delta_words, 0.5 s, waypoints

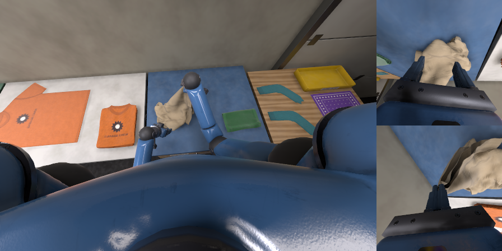R 2 608 512, -6 82 57, -25 54 -80, 4. L -154 771 301, 20 86 47, -92 0 38, 70. Base. Head -6 67. Camera 1725, 0 92 39, 100 0 0

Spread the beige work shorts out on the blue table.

R right 18 down 38 away 34 cw 3 tipleft 2 open 2 L right 50 down 9 away 4 tipnear 6 ccw 9 tipleft 2 close 26 B500500500
